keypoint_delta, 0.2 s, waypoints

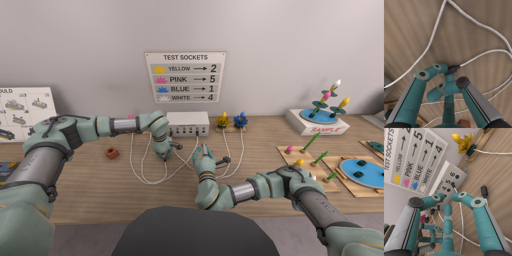R 50 477 386, -3 15 99, 0 99 -15, 17, tips 0 -17 147, 14 8 147, -15 9 147. L -140 562 401, -2 100 5, 22 5 -97, 19, tips 0 -29 103, 12 -2 148, -12 -3 148. Base. Head 5 42. Camera 1439, 0 67 74, 100 0 0

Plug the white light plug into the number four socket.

R500500500499495500499504499t500496500i503502500m497502500 L499497500499500515506501485t500500499i486501494m514503494 B500500500
